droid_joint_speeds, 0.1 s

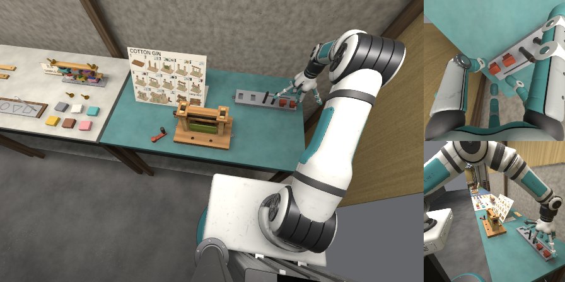R joints 12 53 77 0 50 -12, 687 -136 963, 0 0 -100, 100 0 0, 48, tips 0 -32 147, 111 -36 131, 19 25 146, -19 26 147, -111 -36 131. Torso joints 798. Base. Camera 5 196 1723, 43 7 -90, 16 -99 0

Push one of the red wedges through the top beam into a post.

[0.08, 0.61, -0.87, 0.00, 0.26, -0.08, 0.69, 0.000, 0.000, 0.000, 0.000, 0.000, 0.000, 0.000, 0.000, 0.000, 0.000, 0.000, 0.000, 0.000, 0.000, 0.000, 0.000, 0.000, 0.000, 0.00]
